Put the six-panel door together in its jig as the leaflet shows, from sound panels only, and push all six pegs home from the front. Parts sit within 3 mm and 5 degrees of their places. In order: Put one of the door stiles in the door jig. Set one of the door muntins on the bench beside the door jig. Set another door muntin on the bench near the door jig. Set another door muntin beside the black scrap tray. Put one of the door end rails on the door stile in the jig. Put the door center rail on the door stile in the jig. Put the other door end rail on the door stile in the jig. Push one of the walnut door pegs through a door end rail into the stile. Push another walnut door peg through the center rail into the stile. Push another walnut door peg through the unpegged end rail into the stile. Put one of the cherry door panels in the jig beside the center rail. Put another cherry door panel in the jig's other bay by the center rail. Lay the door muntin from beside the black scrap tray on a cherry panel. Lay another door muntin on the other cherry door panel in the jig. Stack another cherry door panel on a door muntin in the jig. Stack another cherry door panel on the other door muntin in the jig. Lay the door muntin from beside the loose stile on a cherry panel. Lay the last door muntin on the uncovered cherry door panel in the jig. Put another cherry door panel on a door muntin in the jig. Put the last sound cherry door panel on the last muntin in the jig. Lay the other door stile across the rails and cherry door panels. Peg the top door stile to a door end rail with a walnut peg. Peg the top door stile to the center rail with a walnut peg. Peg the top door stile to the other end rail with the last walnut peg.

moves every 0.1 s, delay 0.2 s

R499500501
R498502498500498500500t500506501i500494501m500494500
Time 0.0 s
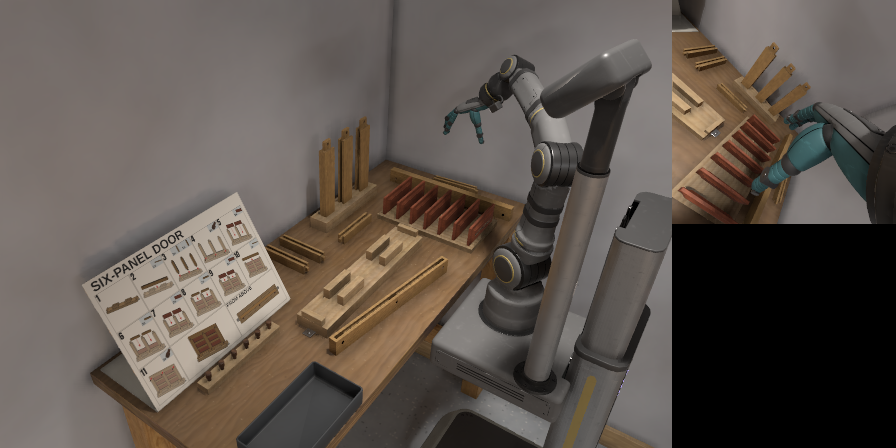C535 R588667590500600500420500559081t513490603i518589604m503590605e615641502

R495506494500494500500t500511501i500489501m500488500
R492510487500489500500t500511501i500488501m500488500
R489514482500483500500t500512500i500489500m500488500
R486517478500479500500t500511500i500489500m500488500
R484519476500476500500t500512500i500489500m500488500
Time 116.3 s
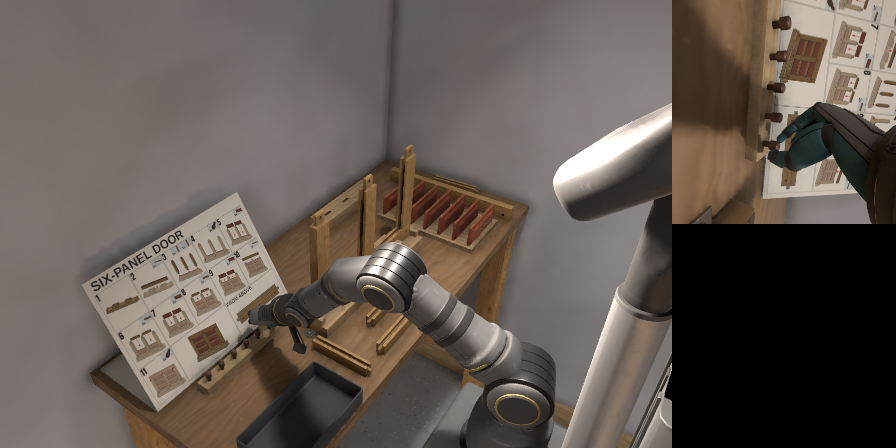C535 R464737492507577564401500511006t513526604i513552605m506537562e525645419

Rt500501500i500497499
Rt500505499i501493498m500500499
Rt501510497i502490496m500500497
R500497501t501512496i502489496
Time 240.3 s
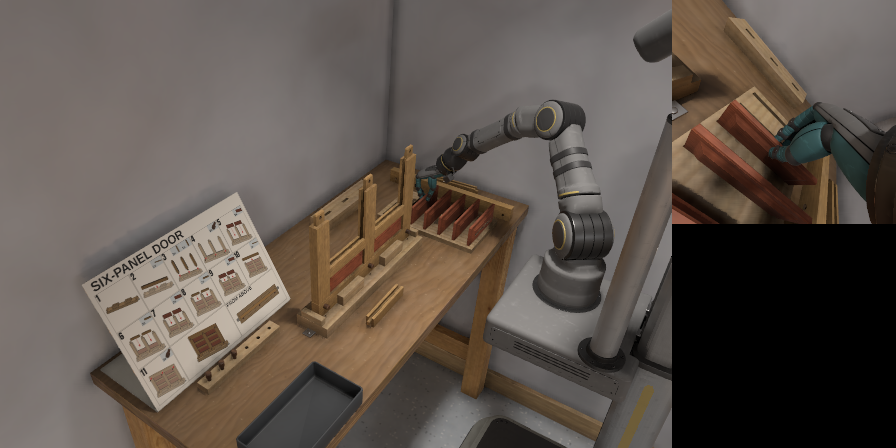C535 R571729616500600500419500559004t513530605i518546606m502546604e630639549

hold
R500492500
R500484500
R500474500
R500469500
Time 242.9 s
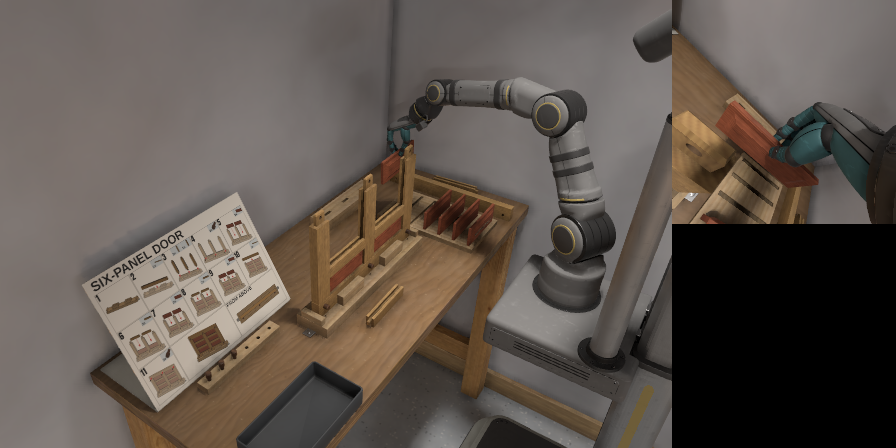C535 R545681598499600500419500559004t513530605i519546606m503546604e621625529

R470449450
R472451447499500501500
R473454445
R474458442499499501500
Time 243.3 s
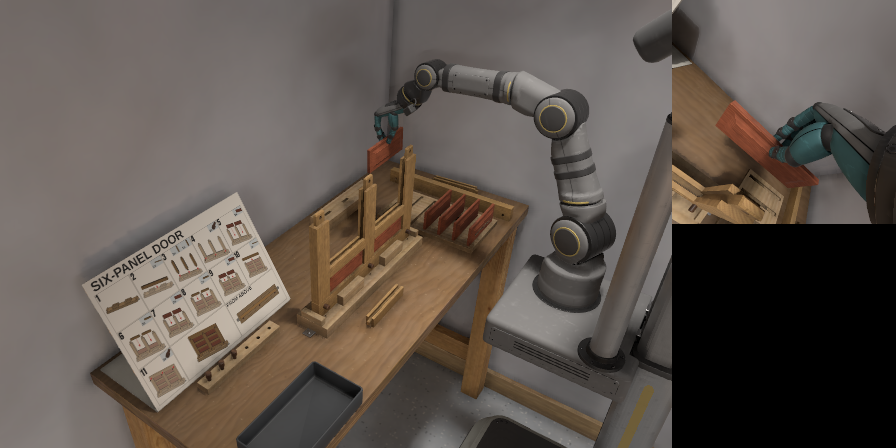C535 R536667586499600500419499559004t513530605i519546606m503546604e619622521

R474462439
R474467436
R474472433
R475479431499500501500
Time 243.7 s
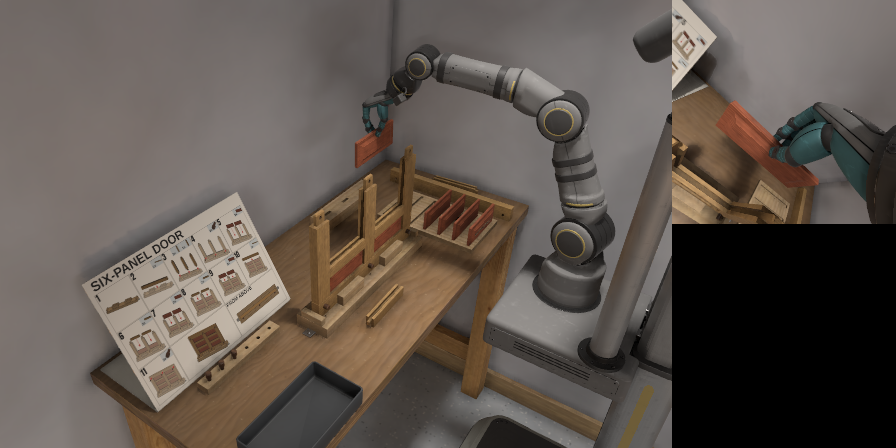C535 R527652565498600499419499558004t513530605i519546606m503546604e618621516

R475485430
R475493430
R474499431
R476506438
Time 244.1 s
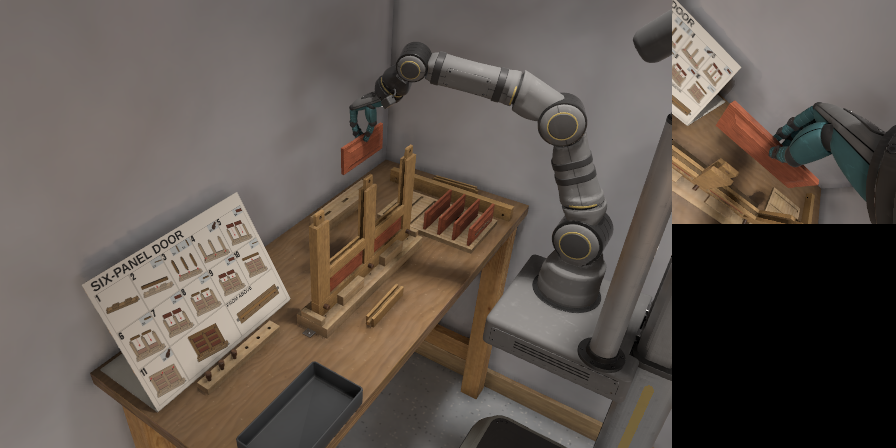C535 R518646544497600499419499559004t513530605i519546606m503546604e615621511

R479509448499499501500
R485512463
R490512476
R495509488
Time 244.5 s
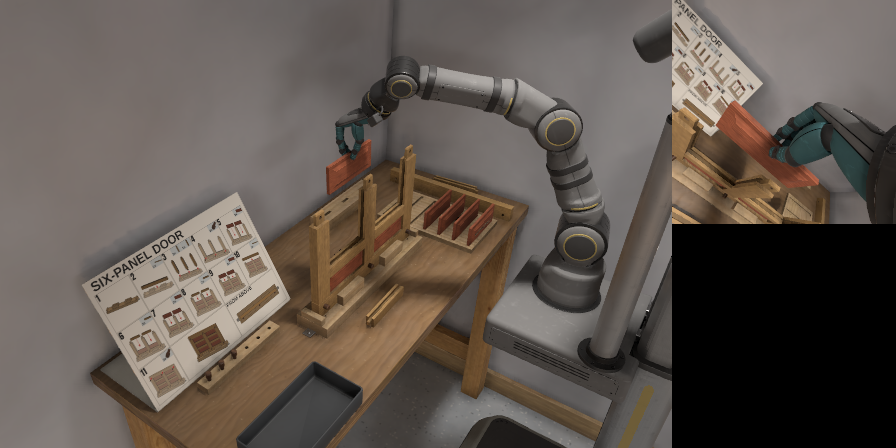C535 R511647525497600498419499558004t513530605i519546606m503546604e611622508

hold
hold
hold
hold
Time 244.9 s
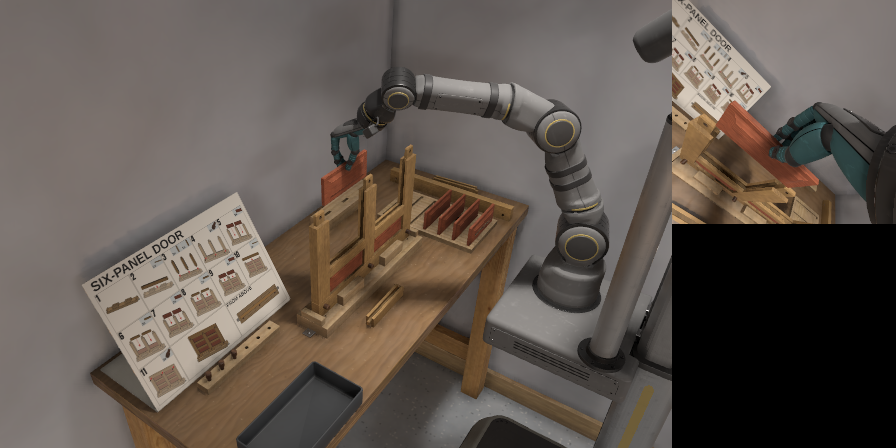C535 R509650521497600498419499558004t513530605i519546606m503546604e610622506

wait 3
R501499502
hold
hold
R500505503
R500511503501500501500
R501518503
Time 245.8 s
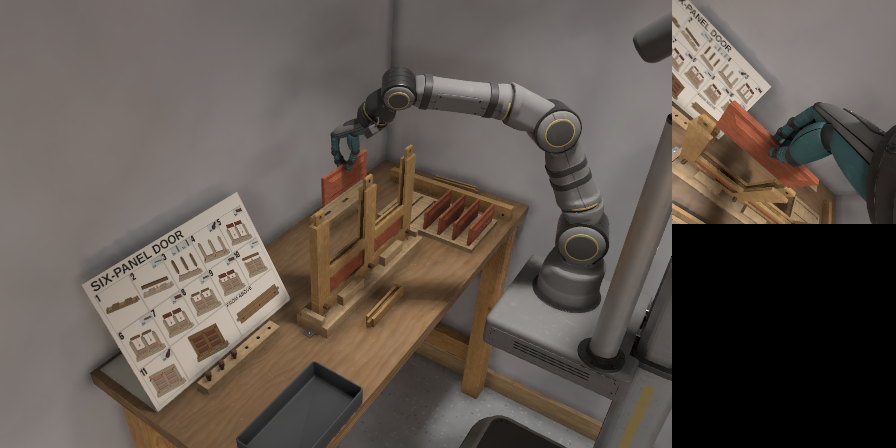C535 R509650521496600498418499558004t513530605i519546606m503546604e610622506

R501521502
R501521502
R501519502
R501516502
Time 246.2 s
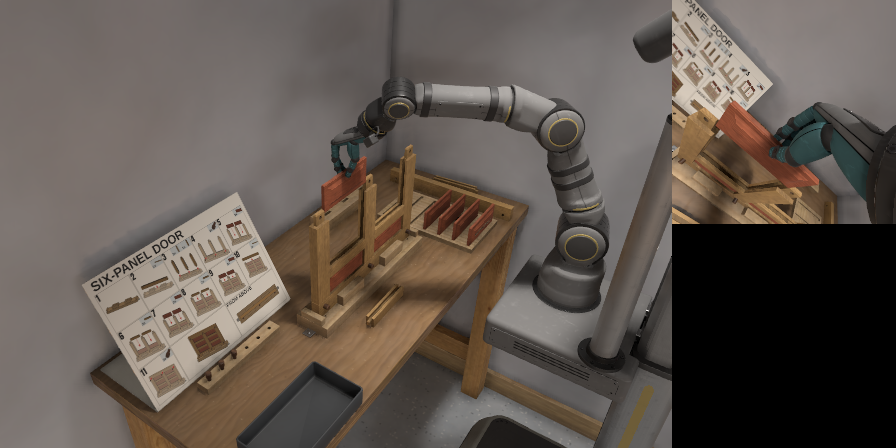C535 R509655521496600498418497558004t513530605i519546606m503546604e611621506

R501513501
R501509501
hold
hold
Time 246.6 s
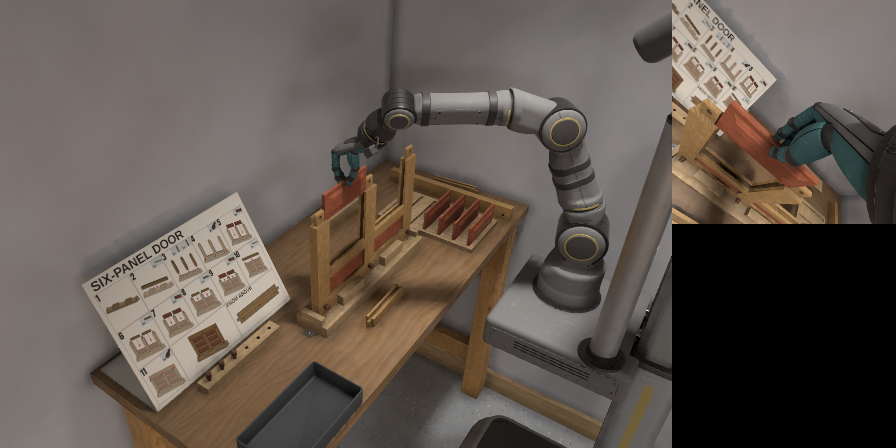C535 R509661521496600499418497558004t513530605i519546606m503546604e612621506

hold
hold
R500508501
R500518501
R500531501
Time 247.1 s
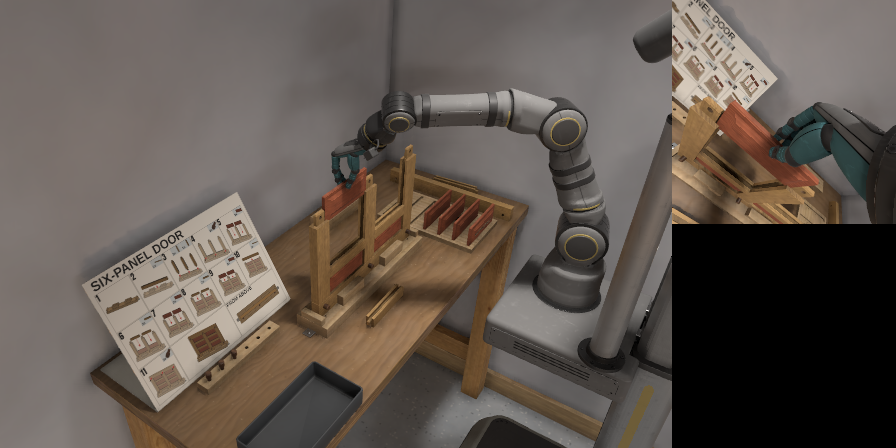C535 R509662521496600499418497558004t513530605i519546606m503546604e612621506

R500540501
R501547501
R501550501
R501549501
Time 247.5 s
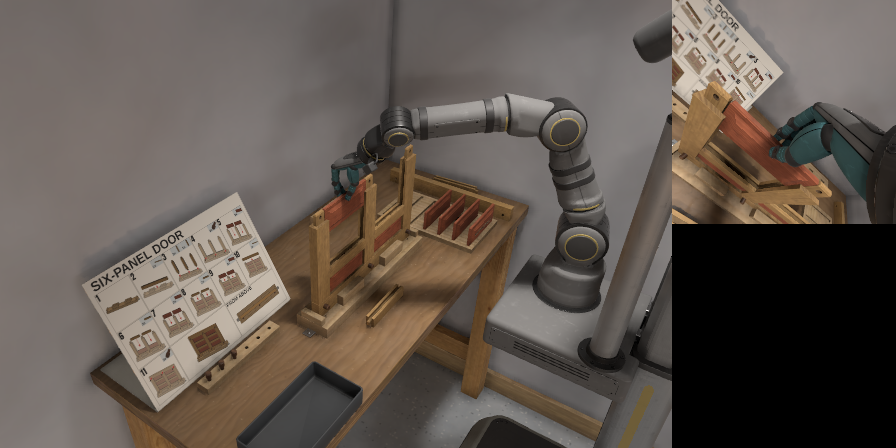C535 R509669521496600499418497558004t513530605i519546606m503546604e612621506

R501546501
R501537501
R501529501
R501522501
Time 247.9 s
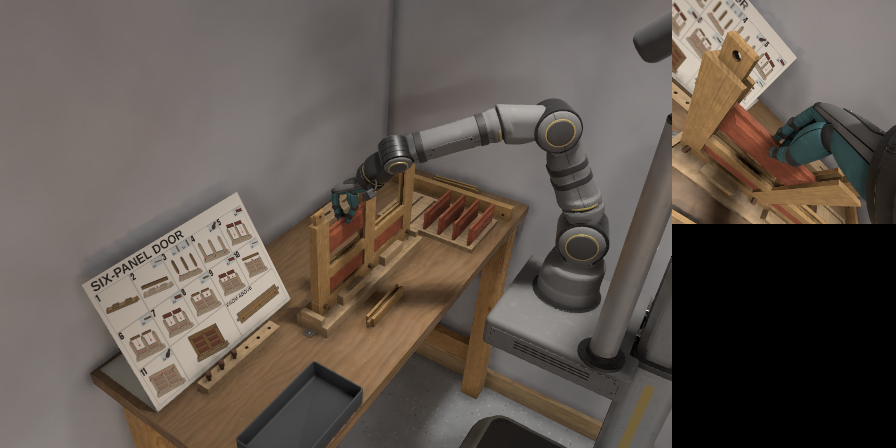C535 R509686521496600499418497558004t513530605i519546606m503546604e610622506

R500517501
R500511500
hold
hold
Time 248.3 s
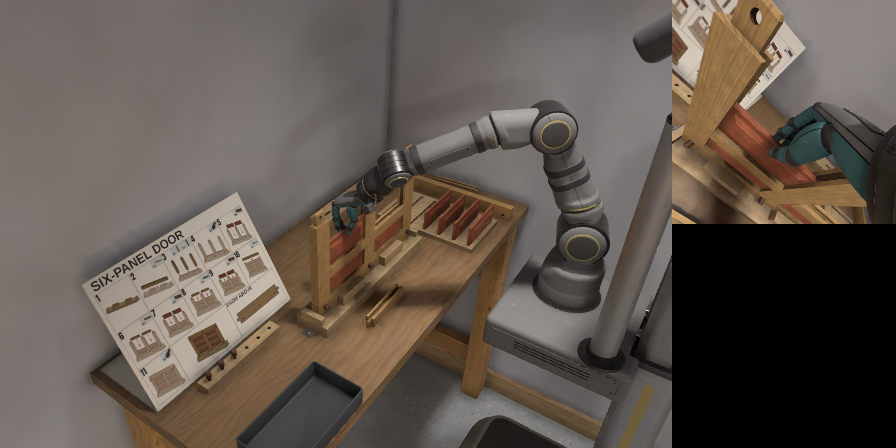C535 R509694521496600499418497558004t513530605i519546606m503546604e609623507

R501500501
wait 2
Rt499501500i499500500m500500501
R500497501t499500500i500499500m500499500
R500489501t500499500i500501500m500501500
R500478502t500499500i500501500m500502500
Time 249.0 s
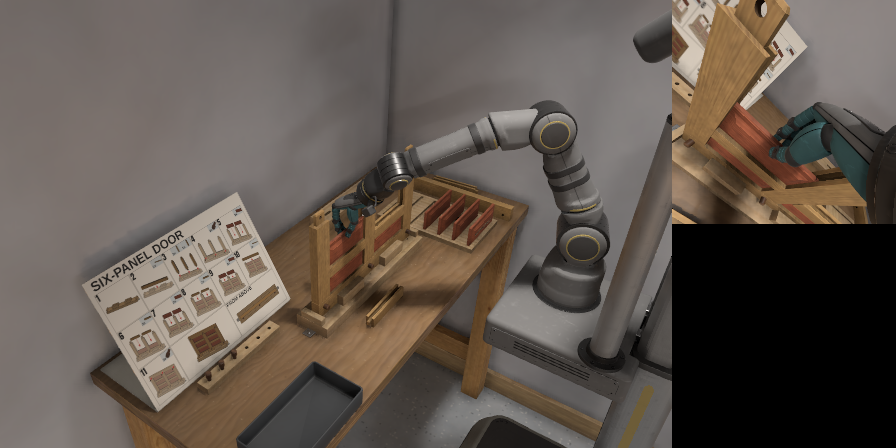C535 R509694521496600499418497558005t513529605i519547606m503547605e608623507

R501464504t500498500i500503500m500503500
R502453507t500497500i500504500m500503500
R506444514t500493499i500510499m500508500
R512439523t500495499i499508499
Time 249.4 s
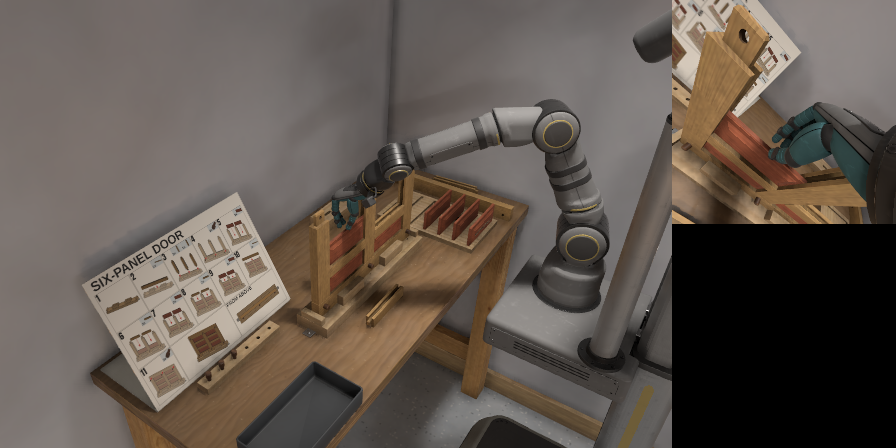C535 R509689522496600499419497558008t513528605i519548606m503548605e610622506

R522439531500500499500
R532444538t500499500i499502500
R542453542
R550462545
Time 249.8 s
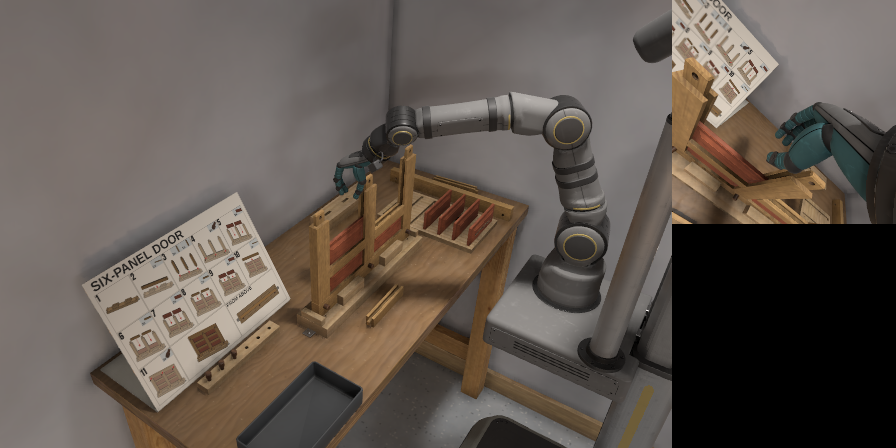C535 R513669529496600499419497558022t512522604i518557605m503556605e615620506

R555472545500500499500
R559481546
R560490547
R561497548500501499500
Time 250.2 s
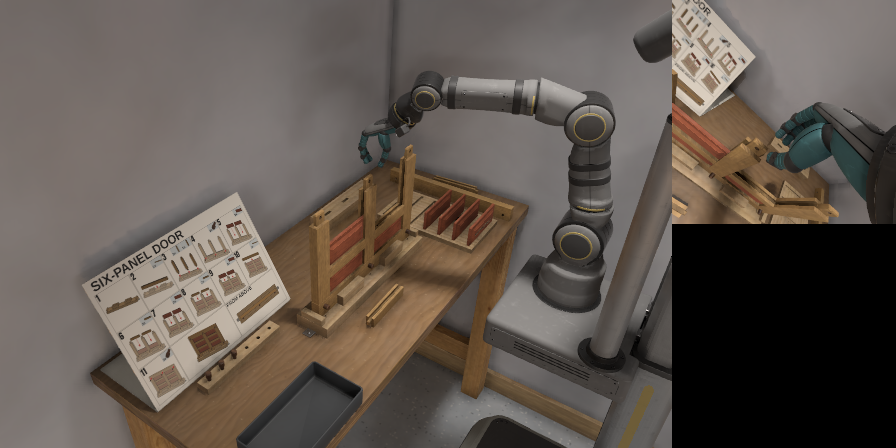C535 R526659540496600499419498558022t512522604i518557605m503556605e625617504

R560505549
R559512549
R557520550
R554526550501500499500
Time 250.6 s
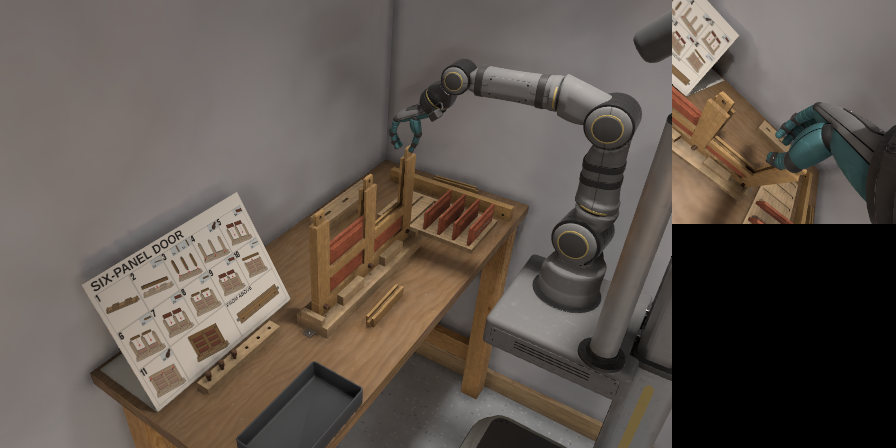C535 R547657556497600499419498558022t512522604i518557605m503556605e634616499

R549533550
R545538550
R539544550
R535548550501501498500
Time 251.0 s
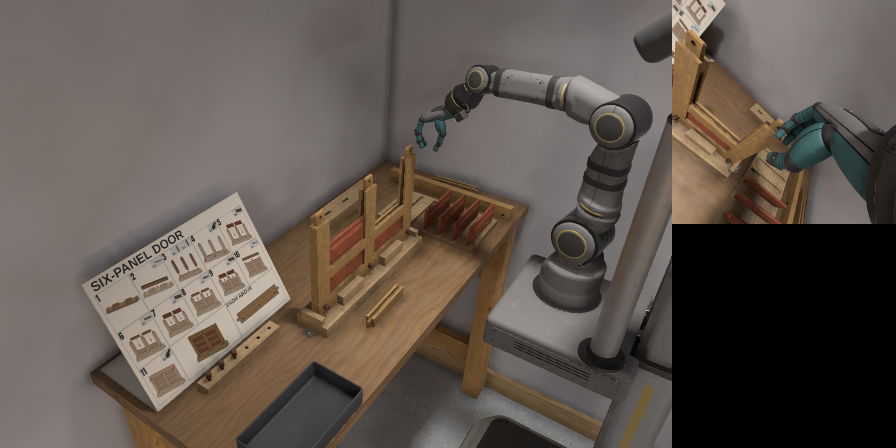C535 R562664570497600499419498558022t512522604i518557605m503556605e638616498

R529553549
R525557548
R520560546
R516563545
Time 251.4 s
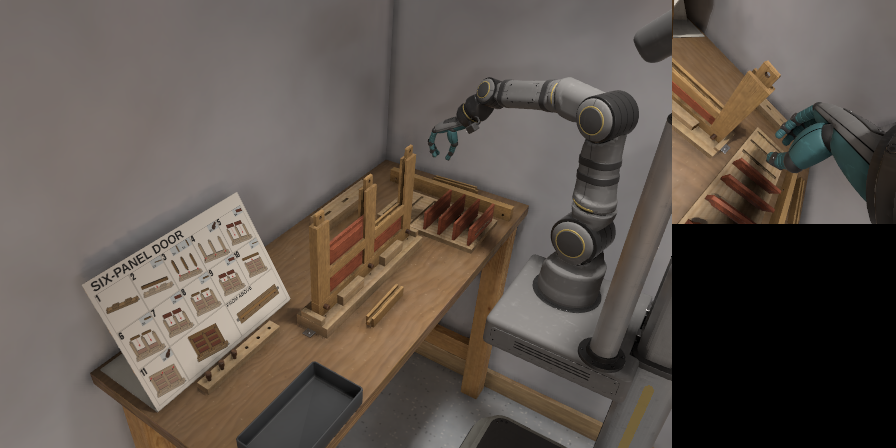C535 R574678585498600499419499559022t512522604i518557605m503556605e634616505

R511565542e478516549
R507566540e482520551
R504565534
R501560528
